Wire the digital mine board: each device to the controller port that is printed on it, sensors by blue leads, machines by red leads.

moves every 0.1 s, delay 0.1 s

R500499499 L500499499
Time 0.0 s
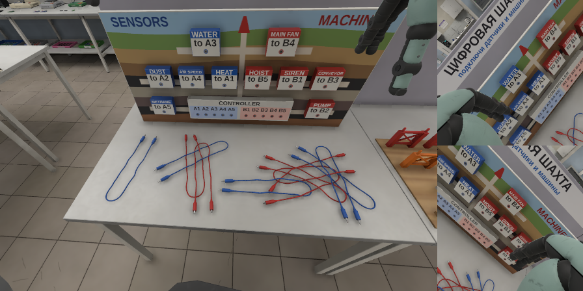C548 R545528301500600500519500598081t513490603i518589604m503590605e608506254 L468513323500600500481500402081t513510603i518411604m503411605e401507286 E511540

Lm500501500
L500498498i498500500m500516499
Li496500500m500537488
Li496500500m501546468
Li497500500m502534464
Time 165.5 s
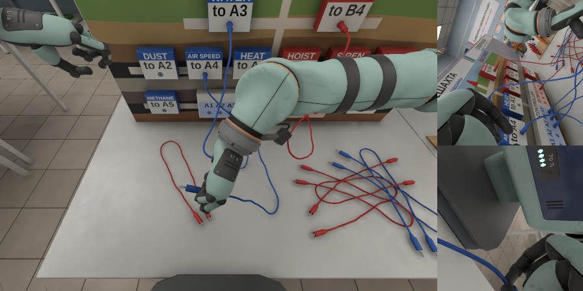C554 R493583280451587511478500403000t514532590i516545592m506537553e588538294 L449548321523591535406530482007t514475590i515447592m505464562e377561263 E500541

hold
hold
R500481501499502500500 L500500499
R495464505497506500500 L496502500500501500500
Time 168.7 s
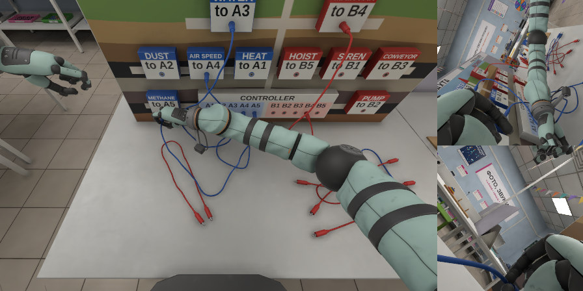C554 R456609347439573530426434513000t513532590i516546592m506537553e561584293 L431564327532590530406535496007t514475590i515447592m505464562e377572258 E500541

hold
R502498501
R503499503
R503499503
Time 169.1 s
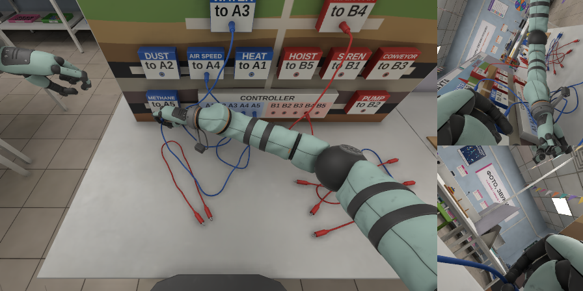C554 R456610347439573530426434513000t513532590i516546592m506537553e561584293 L431564327532590530406535496007t514475590i515447592m505464562e377572258 E500541

R502498502
R500498502
R500498503
R500498504
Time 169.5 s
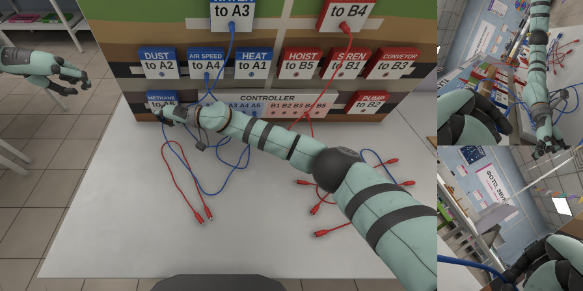C554 R456610349439573530426434513000t513532590i516546592m506537553e559585292 L431564327532590530406535496007t514475590i515447592m505464562e377572258 E500541

R500498505
R500498505
R501498506t501507497i501493496
R501498508
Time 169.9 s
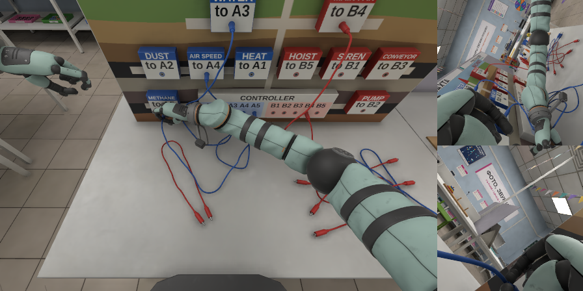C554 R456610352439573530426433512000t514532590i516545592m506537553e557585292 L431564327532590530406535496007t514475590i515447592m505464562e377572258 E500541

R502498509t502509496i502491495
R502498507500501500500t501510495
Rt501511494i502490494
R503499506t501512494
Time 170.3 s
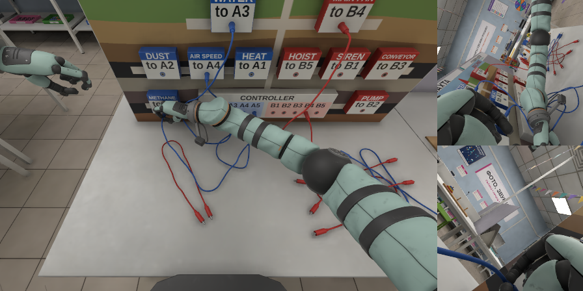C553 R456610354439573530426433512000t515532590i516545591m506537553e555586293 L431564327532590531406535496007t514475590i515447592m505464562e378572259 E500541

Ri502490494
hold
R505500507
R507500509
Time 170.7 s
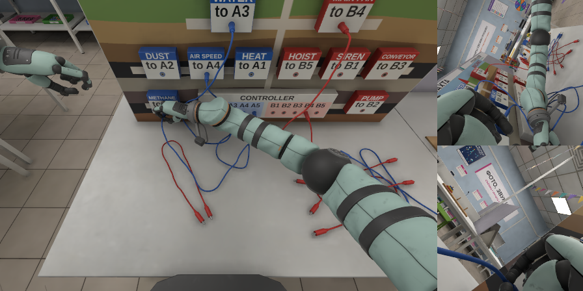C553 R456610354439573530426433512000t515532590i516545591m506537553e554586293 L431564327532590530406535496007t514475590i515447592m505464562e378572259 E500541

hold
R504499506
hold
R503498506
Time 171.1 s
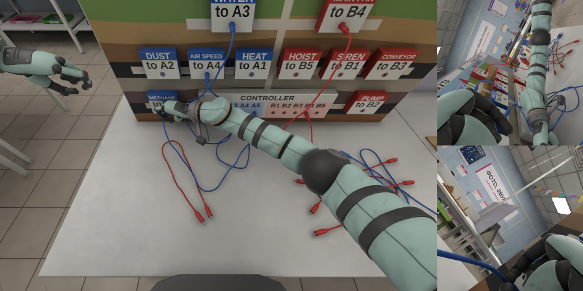C553 R456610355439573530426433512000t515532590i516545591m506537553e554586293 L431564327532590530406535496007t514475590i515447592m505464562e378572259 E500541

R502498500
R501497495
R501497495
R501497496
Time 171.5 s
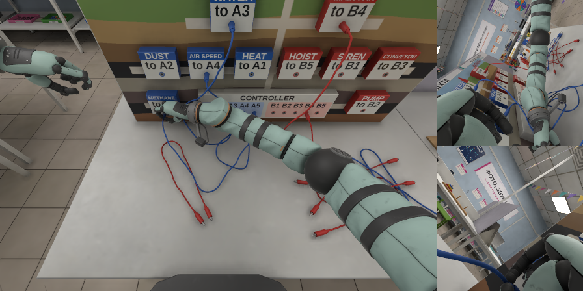C554 R456610353439573530426434513000t514533590i516545592m506537553e556585291 L431564327532590530406535496007t514475590i515447592m505464562e378572258 E500541

Rt502508496i502492495
Rt501505498i501495497
hold
Rt501503499i500497498m500500502
Rt501497500i499503499m500499506
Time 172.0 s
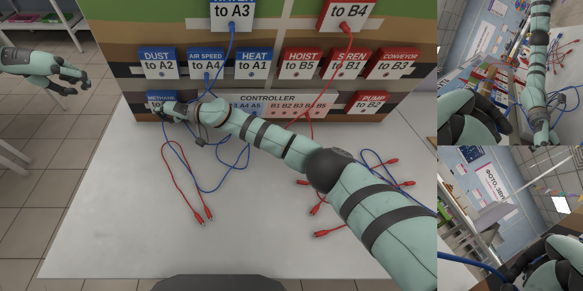C554 R456610353439573530426434513000t514532590i516545592m506537553e556585292 L431564327532590530406535496007t514475590i515447592m505464562e377572258 E500541

Rt501494500i499507499m500499508
Rt501494500i499507500m499501506
R501498498t501495500m499500504
Rt501498500m500500502
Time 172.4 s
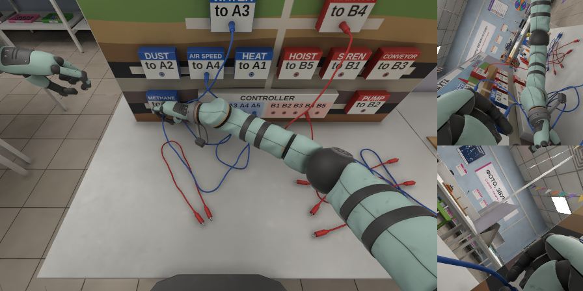C554 R456610352439573530426434513004t514527590i515551591m505537560e556585292 L431564327532590530406535496007t514475590i515447592m505464562e377572258 E500541

Rt500499500
R503496497
R510488488
R519479476501499499500
